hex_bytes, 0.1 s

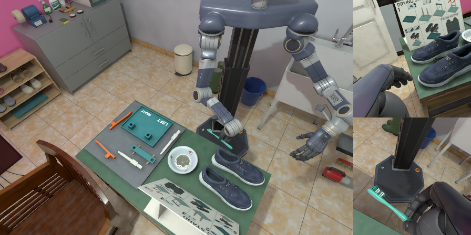R 214 999 589, -33 94 -11, 54 28 79, 4, tips 16 35 124, 21 54 125, 5 52 124, -12 50 121, -28 52 109. L 524 835 439, -36 91 23, 55 0 84, 92, tips 15 6 124, 21 -100 125, 4 -100 125, -12 -101 122, -28 -100 104. Base. Camera 1039, -4 80 60, 100 5 0

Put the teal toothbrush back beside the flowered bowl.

88F74B83577B7756CDFFF8008008007FF8148117FF81C8108008008008008008008037FE8018008008000B5800800800800800800800800800800800800800800800800800800
